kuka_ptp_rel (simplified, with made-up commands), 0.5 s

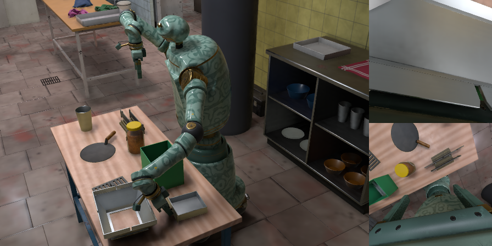R joints 144 10 -87 105 164 -107 130, 349 22 370, 0 0 -100, 0 -100 0, 110. L joints 47 72 -39 50 119 -127 -153, 332 673 22, -45 -8 -89, 17 -98 0, 19. Torso joints 198. Base. Camera 487 1874 1111, -17 -85 -49, -98 21 -4

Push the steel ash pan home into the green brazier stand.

R: PTP_REL {A1 -0.03, A2 -0.03, A3 -0.02, A4 -0.05, A5 -0.01, A6 -0.02, A7 -0.02}
L: PTP_REL {A1 1.98, A2 4.65, A3 -0.29, A4 5.52, A5 7.55, A6 -7.39, A7 6.87}
L: GRIP(0.0)
